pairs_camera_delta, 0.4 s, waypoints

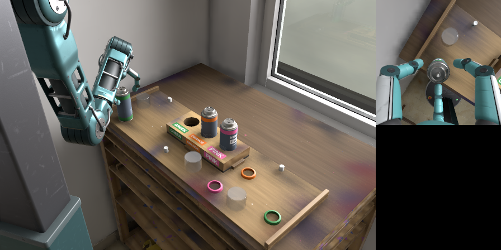R -228 -116 1260, 9 58 81, 72 53 -45, 71, tips 0 -44 153, 38 22 152, -38 22 152. Base. Camera 769, -2 -81 -59

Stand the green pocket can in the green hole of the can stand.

position x=+1 y=+20 z=+14 rotation rx=+0.1 ry=+0.0 rz=+0.0 grip=+1 thumb thumb_x=+0 thumb_y=-1 thumb_z=+0 index index_x=+0 index_y=+0 index_z=+0 middle middle_x=+0 middle_y=+0 middle_z=+0 | base forward=+0 left=+0 turn_left=+0.0
